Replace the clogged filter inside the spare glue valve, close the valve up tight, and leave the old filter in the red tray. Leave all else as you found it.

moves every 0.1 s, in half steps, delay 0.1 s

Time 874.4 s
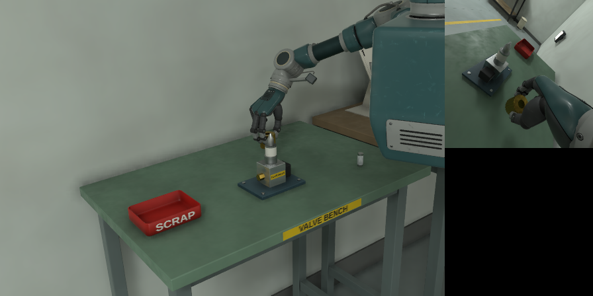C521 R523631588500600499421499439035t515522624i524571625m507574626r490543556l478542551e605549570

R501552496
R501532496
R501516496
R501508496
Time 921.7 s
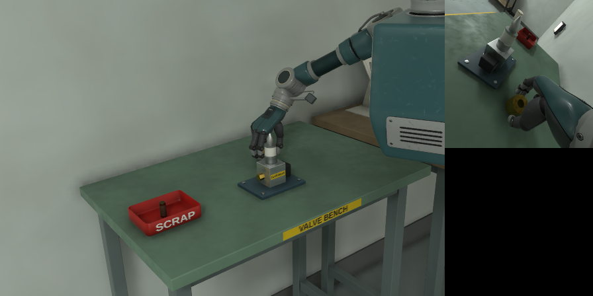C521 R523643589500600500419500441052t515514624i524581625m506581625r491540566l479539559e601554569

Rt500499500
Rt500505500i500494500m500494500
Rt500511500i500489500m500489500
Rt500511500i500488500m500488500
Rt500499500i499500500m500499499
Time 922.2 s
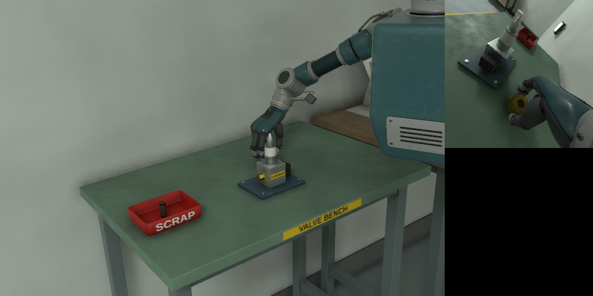C521 R523643589500600500419500441038t515520625i524572625m506574626r491540566l479539560e601555569

Rt501506498i499501499m500498498r500500499l500501499
Rt501515497i499497499m500494497r500500497l500500497
Rt502520495i499492498m500491497
Rt501517496r500500497l501500497
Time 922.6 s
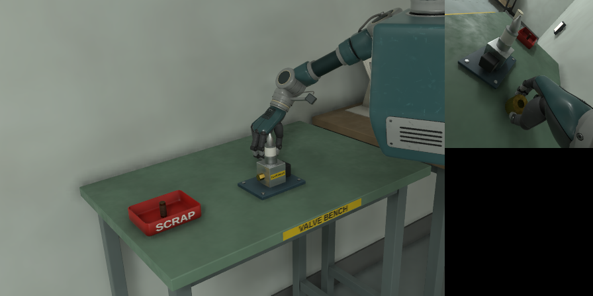C521 R523643589500600500419500441037t515522624i523573625m506574625r491540564l479539558e601555569

Rt501519495i499490498m499488497r500500497
Rl501501498
Rr499500497l500500498
Rl500500498
Rr500500497l500500498
hold
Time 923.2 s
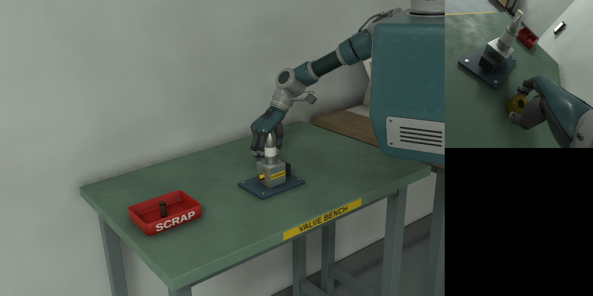C521 R523643589500600500419500441036t516522624i523572625m506574625r490540559l479539554e601555569

hold
Rt500519495r500501499l500501499
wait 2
R501474497r499501499l500501499
R501450497e509478503
R500420492500492500500e511466503
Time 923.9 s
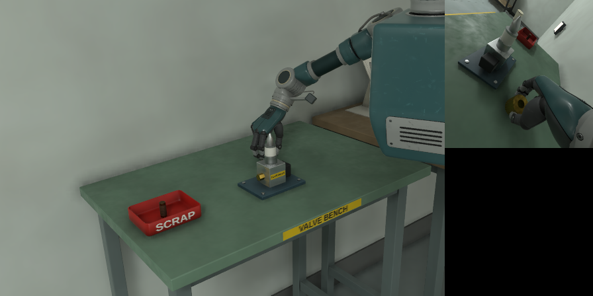C521 R523640589500600500419500441036t515522624i523571625m506574625r490541557l478541551e603552569

R500402485500480500500t500519495r500502499e511464501
R499398475500458500500e492468502
R499410465500438500500e471476503
R498426461500428500500e456478501
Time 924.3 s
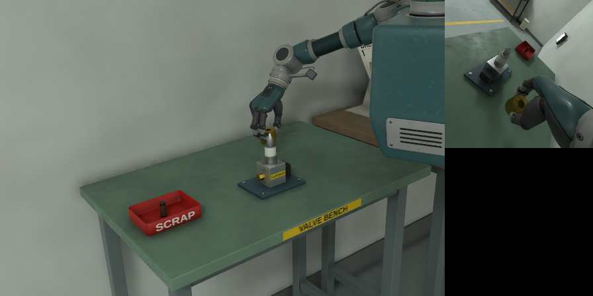C521 R523624587500600501429500429036t515522624i523571625m506574625r490543556l478541551e604546570

R498442461499426498500
R498456459499424498500
R497462457498422501500
R498470459498424501500e442486495
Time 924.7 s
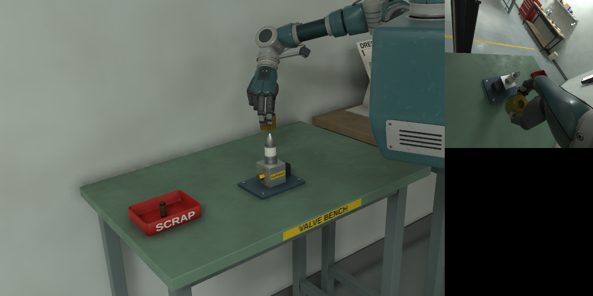C521 R522610578500600501482501402036t515522624i523571625m506574625r490543556l478541551e593542570

R498474459499424498500
R498478459501424497500
R497482457500424500500
R498484459500424500500e457488490
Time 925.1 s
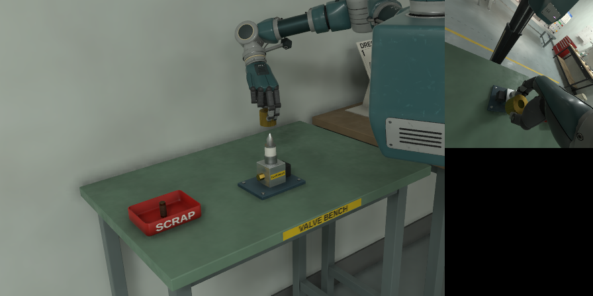C521 R522606571500600500531500405036t515522624i523571625m506574625r490543556l478541551e585539569

R499486458499424498500e459488490
R499490458499426498500e461486489
R498492459500426500500e465488490
R498494461500426500500e472486490
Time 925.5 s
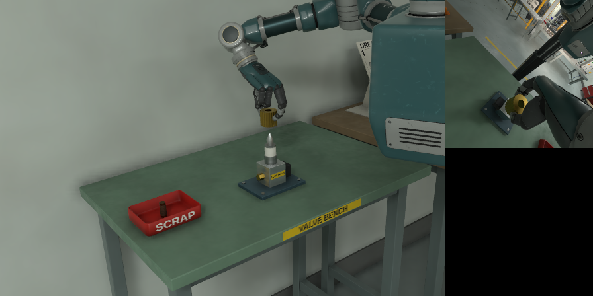C521 R521603562500600500581500441036t515522624i523571625m506574625r490543556l478541551e575536566

R498496461500428500500
R500498466499442498500
R500498475500458500500
R502502485500474500500t499519495m501489497
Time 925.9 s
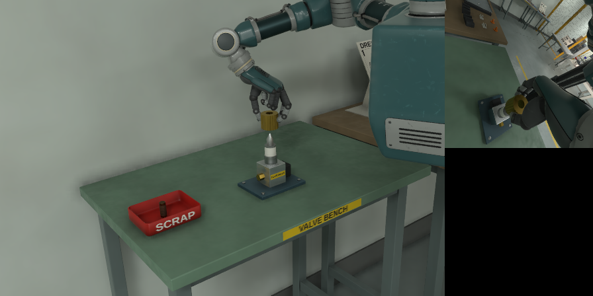C521 R520603555500600500599500485036t515522624i523571625m506574625r490543556l478541551e572534565

R501502491500486500500
hold
R501500496
hold
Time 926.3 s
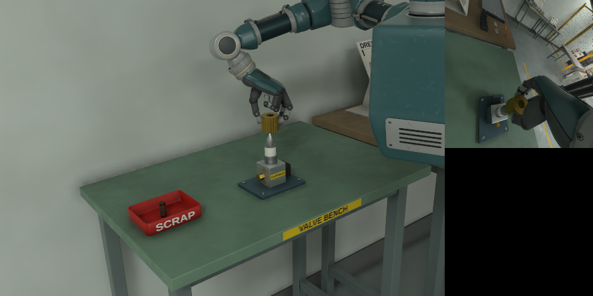C521 R520603554500600500600500494036t513522624i523571625m507574625r490543556l478541551e571535565

Rt502519496
hold
hold
hold
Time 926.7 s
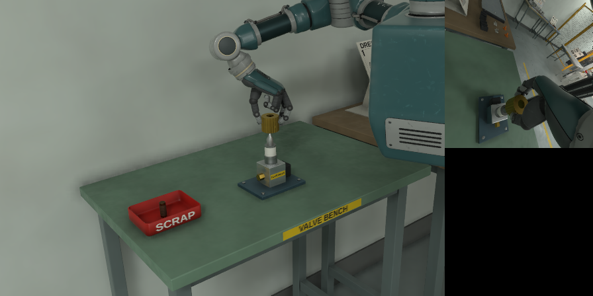C521 R521604554500600500600500494036t513521624i523571625m507574625r490543556l478541551e571535565

R499504498497498499500
R497510499495498497500
R497518497t503520495
R499522496
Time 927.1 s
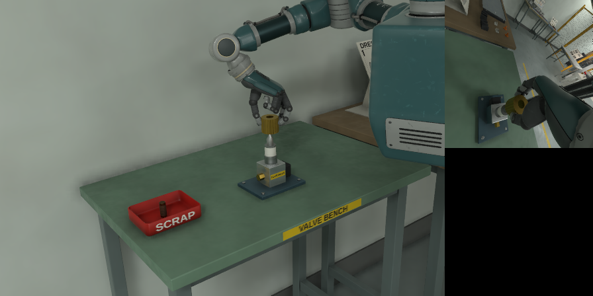C521 R520605554501600498600499495036t514521624i523571625m507574625r490543556l478541551e570536565

R501526497e493506498
R501528497
R501528496
R501528496
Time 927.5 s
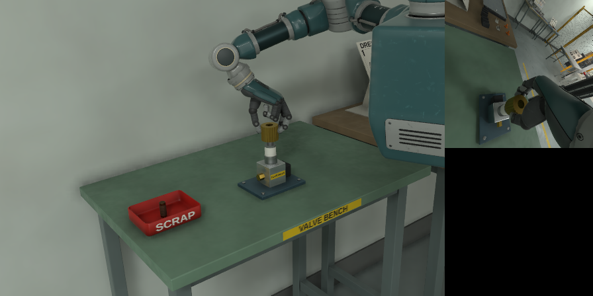C521 R520612554501600497600499495036t515521624i523571625m507573625r490543556l478541551e569538564

R501528497
R501528497
R501526497
R499522498
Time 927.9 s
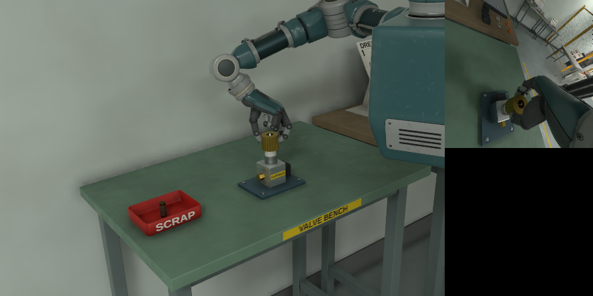C521 R520617554501600497600499495036t515521624i523571625m507573625r490543556l478541551e568541564

R501514497
R501508496
R499502498
hold
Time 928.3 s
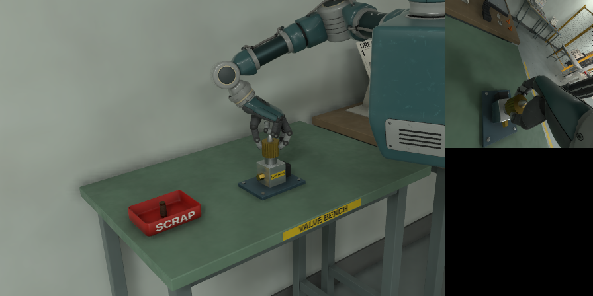C521 R520621553501600497600499495036t515522624i523571625m507574625r490543556l478541551e567543564

hold
R501500497504524501500t503529491i499486497m499484495
R504498499507550502500t504532489i499484496m499482494e512500505
R506498498504578501500t504534489i498483496m499480494
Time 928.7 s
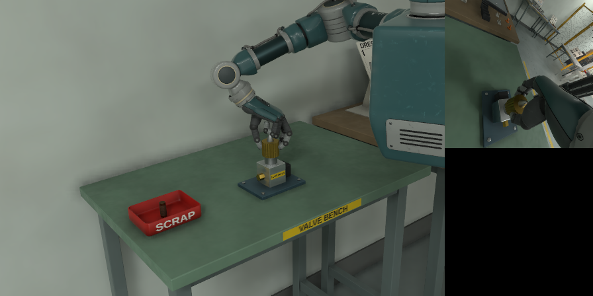C521 R520621553500600499599499483035t514522624i524571625m507574625r490543556l478541551e569543564

R506498498503600501500
R505500496500610500500t505534488e556514518
R505500496500612500500m499480493
R505500496500612500500e579506517
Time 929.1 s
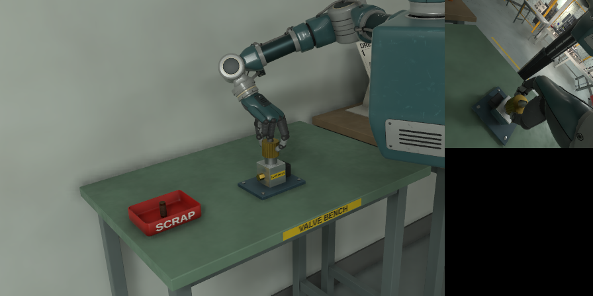C521 R521621553500600500564500423035t514522624i523570625m507574626r490543556l478541551e579546568

R505500494501612502500
R505500494501614502500e600502511
R505500494500614500500
R502500493500612500500
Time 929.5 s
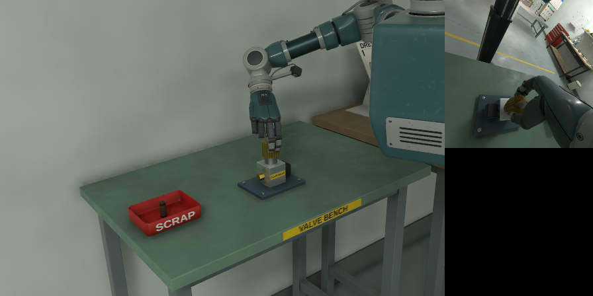C521 R522621553500600501498501400035t514522624i523570625m507573626r490543556l478541551e594546570

R502502493500610500500
R503502495500600500500
R503502495500586500500t505533488m499481493
R503502495502578499500
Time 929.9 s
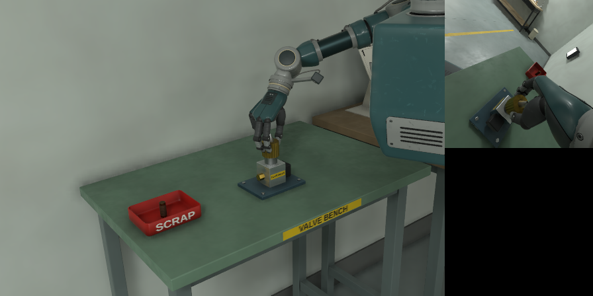C521 R521621552500600500423500436034t514522624i523571625m506574626r490543556l478541551e616546568

R503502495502572499500
R503502495500566500500
R503502495500562500500
R503504495502562499500
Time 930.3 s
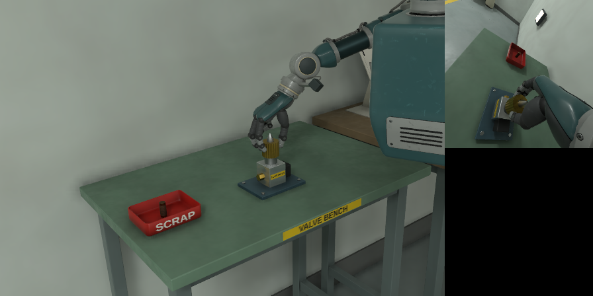C521 R521621552500600500403500475034t516523624i523571625m506573626r490543556l478541551e621545567

R503504495501564497500
R503502495501566497500
R501502496502568499500
R501502497500582500500e454500512
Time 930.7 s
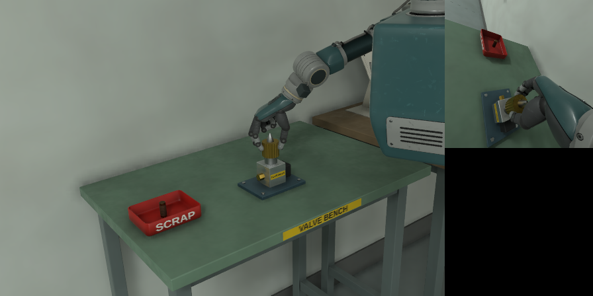C521 R521621551500600500402500520034t516523624i523571625m506573626r490543556l478541551e621546567

R499502498500596500500
R499502498501604497500e402498516
R499502498501610497500
R500500500501612497500t501533489i498482495
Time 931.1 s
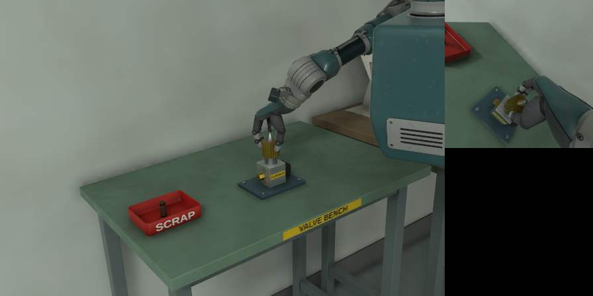C521 R520621552499600499435500576034t517523624i523571625m506573625r490543556l478541551e607547569

R500500500501612497500e387516494
R500500500501612497500
R500500500501610497500
R502500499501576497500t503533488i498484495m500483494
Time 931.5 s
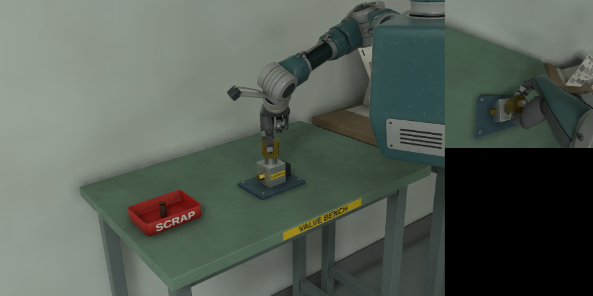C521 R519621552499600499510501600035t515522624i523570625m506573625r490543556l478541551e585550569

R501498497501532497500t503532489e477506495
hold
R501498497500502500500
hold
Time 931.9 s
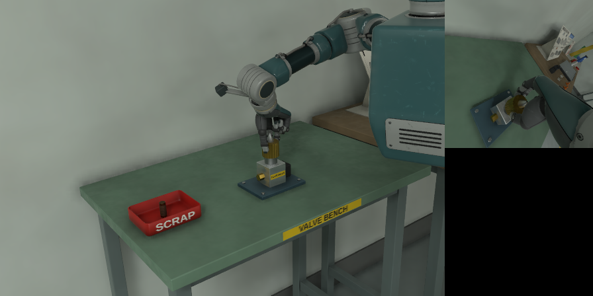C521 R519621553500600500542500591035t515522624i523570625m506573625r490543556l478541551e578552567

R501500497t503529491i499487496m499485495
Rt501512498i500494499m500494499
Rt500499500i500501500m500501500
Rt500499500
Rt500499500i499502500m500502500
R501500496t500499500i500502500m500502500
Rt500496500i500504500m500504500
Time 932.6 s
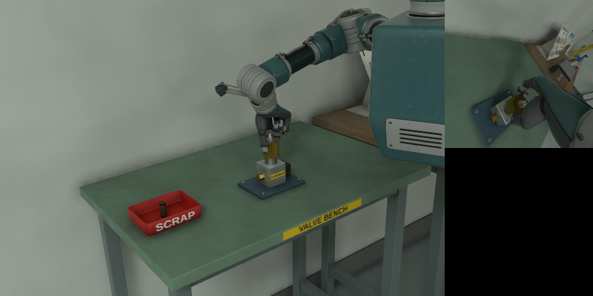C521 R519621553500600500543500590040t514519625i523572625m506575626r490543556l478541551e578552567

Rt500495500i500505500m500504500r500499502l501498503
Rt500497500m500502500r500498506l500498505
Rt501500500i500501500m500499500r500499504l500499504
R501498497502496499500t501499500i500502500m500500499r500497504l500500502
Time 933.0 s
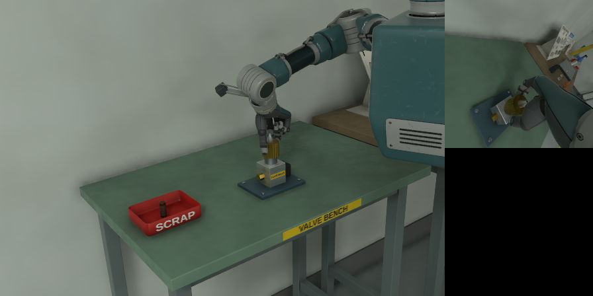C521 R519621553500600500543500590048t514515624i523577625m506579626r490541560l478539555e578552567

R501498496500462500500t500497500i500504500m500503500r500498504l500500502
R501498496500418500500t500497500e554476512
R505496494500394500500m500502500
R504498492498388501500r500501501l501500502
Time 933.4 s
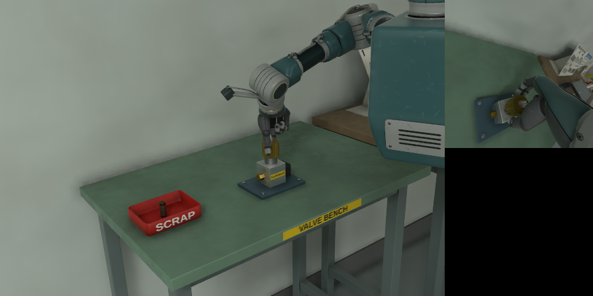C521 R519621552500600500505500600053t515513624i523581625m506581626r490539564l478539557e583550568

R504498492498386501500r500501501e619486505
R505500494499386503500r500501501
R503498495499392503500r500500501l500500501
R503500497501402502500
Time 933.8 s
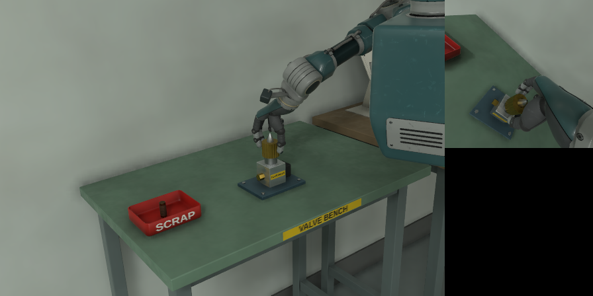C521 R520621551501600500430501572054t515512624i523581625m506581625r490540565l479539559e606547570

R503500497499412503500
R503498497499424503500
R502496499499432503500
R502498499498436501500
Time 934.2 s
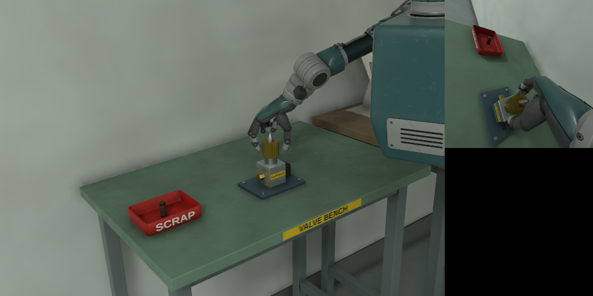C521 R521621551501600501402501518054t515512624i523581625m506581625r490540566l479539559e620546567

R502498499498438501500
R502498499499438503500
R501498497501440502500
R501498497500438500500
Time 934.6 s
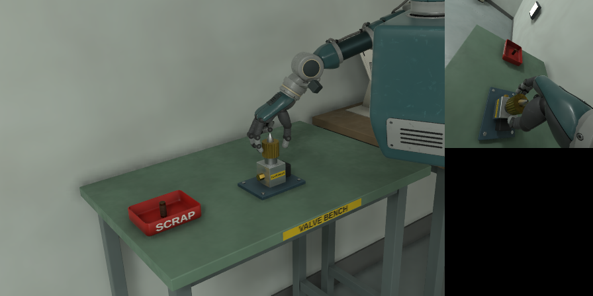C521 R522621552500600500404500473054t515512624i523581625m506581625r490540566l479539559e621545567

R501500497500428500500
R501498497498418501500
R501498497498408501500
R502498499498398501500e429536508
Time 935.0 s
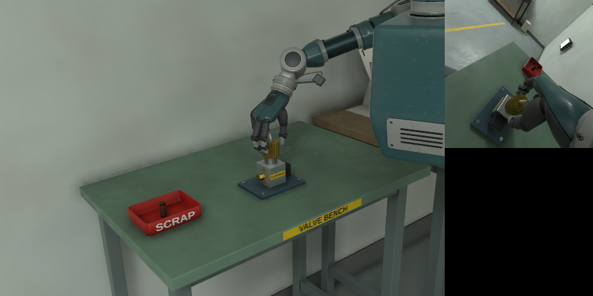C521 R522621552500600500431501428054t515512624i523581625m506581625r490540566l479539559e615546568

R500498500500390500500
R501500502500386500500
R498496501500384500500e396502497
R498498501502384499500e395494491
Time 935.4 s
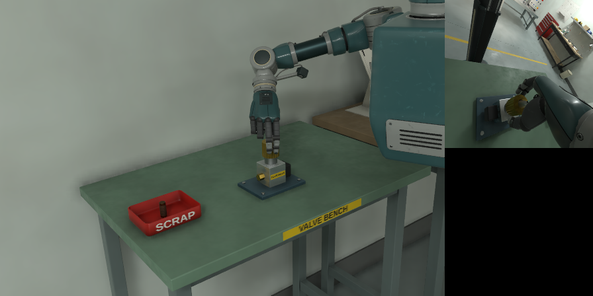C521 R522621553499600499514499401054t515512624i523581625m506581625r490540566l479539559e592552569

R498498501502386499500t500502500i500499500m500499500e402488487
R498500501502386499500t500506499i500497500m500497499r500501499l500500499
R498500501504386499500t500504500i500496500m500496500r500501500l501500500e432490484
R498500501504386499500t500508500i500496500m500496500
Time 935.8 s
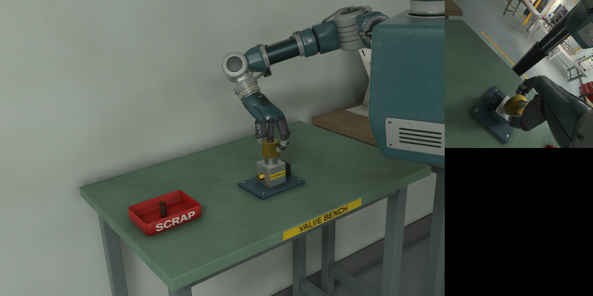C521 R521621553499600499583500444047t515516624i523579625m506579625r490540565l479539559e575550567

R498498501504402499500t500500501i500499500m500500501r500500501l500500501
R500498500502444499500t500504500i500495500m500496500
Rt500504500i500490500m500490500
R502500499502498499500m500490500
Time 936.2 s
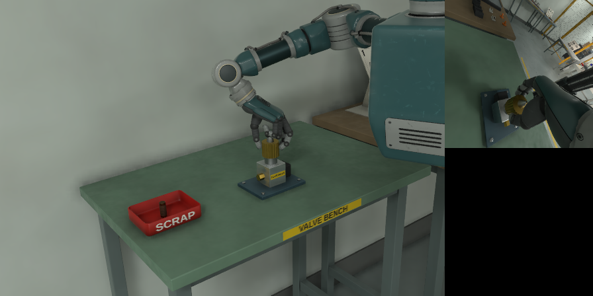C521 R520621553500600499599500486041t515519625i523574625m506575625r490540566l479539560e571549565

Rt501511498i500499500m500497499r500500499l500500499
Rt502525493i499495498m500492496r500500497l500500497
Rt504537487i498488496m499486494l501500497
Rt502528491i499489497m499487495r500500497
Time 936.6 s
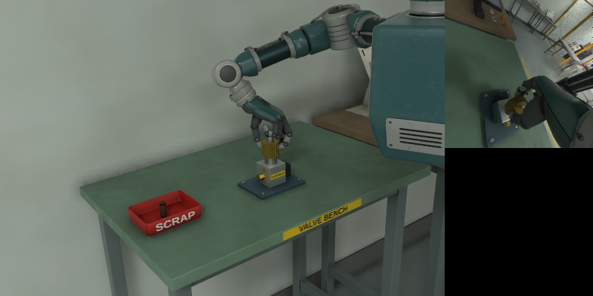C521 R520621554500600499599500486036t515522624i523572625m506574625r490540564l478539558e570549565

R503498497502518499500t502522494i499491498m500488496r500500497l501501498e500496500
R505498496502562499500t502523493i499491498l501500498
R505498496501600502500t502527491i499489497m500486495r500500497l500500498
R505498496501614502500t502524493i499491498m500488496l500500498e553512515
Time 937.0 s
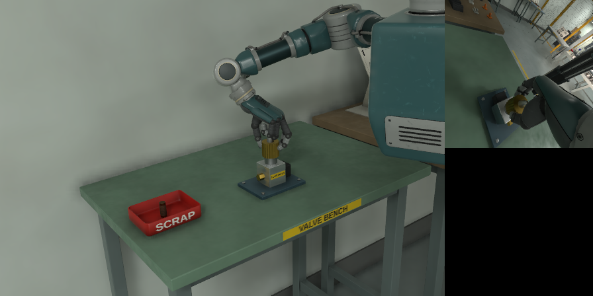C521 R521621554500600500591500458035t515522624i524571625m506574625r491540561l479540555e571549565

R506498494500616500500t502527491i498489497m500486495r499500497l500500498
R505498494500618500500t503530490i498488497m500484495l500501498
R504498492500618500500t504532489i498487497r500501498l500501498e594502512
R504498492501618502500r500501498
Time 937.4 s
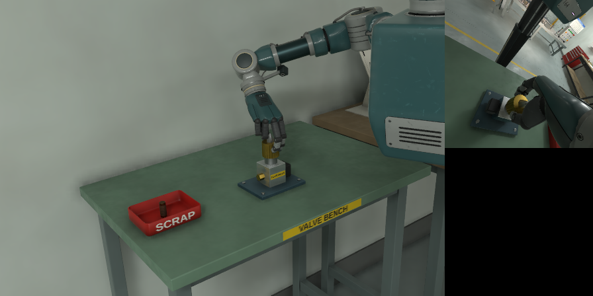C521 R522621553501600501518500402035t514523624i524571625m506574625r490540558l479541552e590551569

R502498493501618502500l500501499
R502500493501618502500r500501499e601490495
R500500494500612500500
R500500494501596502500
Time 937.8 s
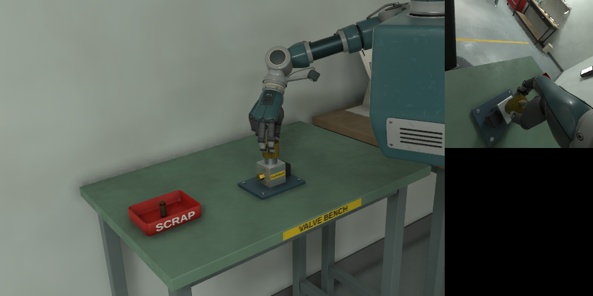C521 R522621552501600500446501416034t514523624i524571625m506575625r490541556l478542551e607550569

R500500494501584502500m500483494r499502499
R499500496502578499500
R499500496502572499500
R501502496502568499500
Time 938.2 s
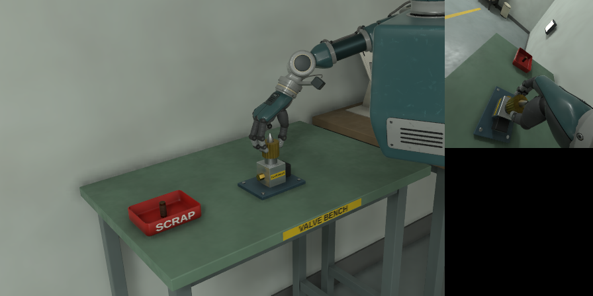C521 R521621552501600500408501462035t515523624i524571625m507575625r490543556l478542551e619549567

R501502496502566499500
R499502498502566499500
R499502498502568499500
R499500498502568499500
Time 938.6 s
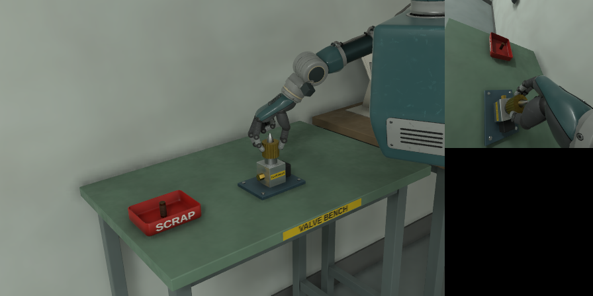C521 R521621551500600499400500509035t515524624i524571625m507575625r490543556l478542551e623549566

R499500498502576499500
R499500498502590499500
R498500501502602499500e419514515
R498500501501610497500
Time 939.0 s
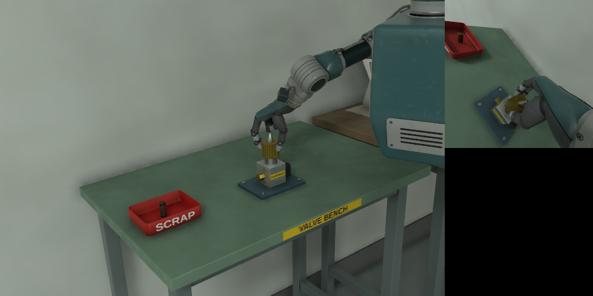C521 R520621551499600499423500564035t516524624i524572625m507575625r490543556l478542551e616551568

R499500503501616497500
R499500503501618497500e384526499
R501498502501618497500
R501498502501618497500e402506487
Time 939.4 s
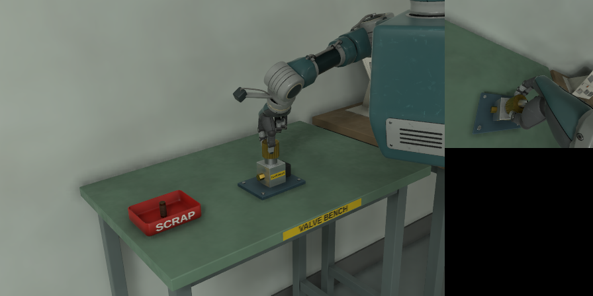C521 R519621552499600499507501600035t516523624i524571625m507574625r490543556l478542551e588558568

R503498501501606497500e417472488
R503496501501564497500
R504496499502524499500
R504498499500504500500
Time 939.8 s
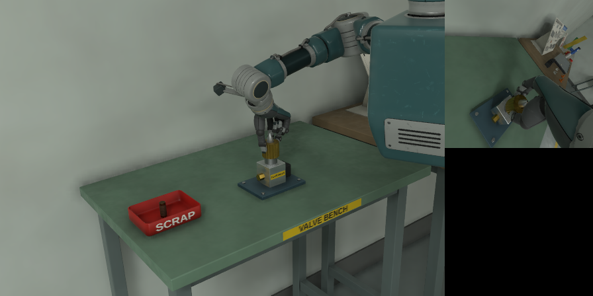C521 R519621553500600500554500584035t516523624i524571625m507574625r490543556l478542551e577554567

hold
Rt502523494i498490498m499488497
Rt500507499i499497500m500497500
Rt500499500i500501500m500501500
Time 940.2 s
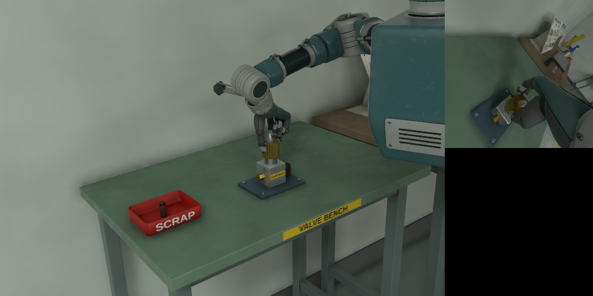C521 R519621553500600500555500584035t516522624i524571625m506574625r490543556l478542551e577555567

Rt500499500i500502500m501502500
R501498497t500499500i500502500
Rt500499500i500503500m500503500
Rt499498500i500504500m500503500
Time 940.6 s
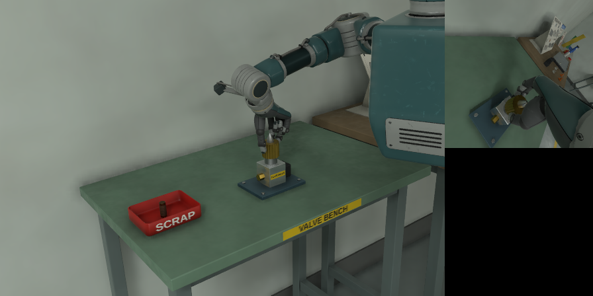C521 R520621553500600500554500584041t517519625i524573625m507576625r490543556l478542551e577554567

Rt499498499i500502500m500501500
Rm500499500
Rt500498500m500498500r500499501l500499501
R501500496500488500500t500495500i500503500m500502500l500500503e501480502
R501500496500448500500t499495500i500505500m500504500r500498506l500499504e521462508
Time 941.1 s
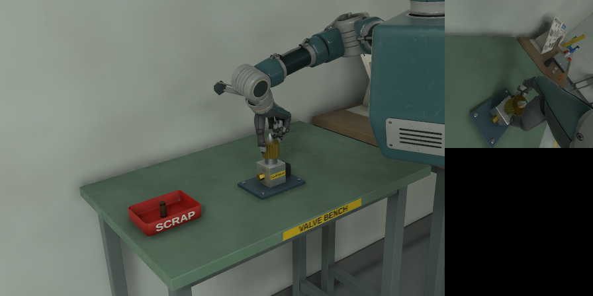C521 R520621553500600500554500584045t516517624i524576625m507577625r490543556l478541551e577554567

R501498496500408500500t499497500r500499504l501497504
R504498492500388500500m499502500r501497504l501498505
R504500492498384501500r500499505
R502500493498382501500
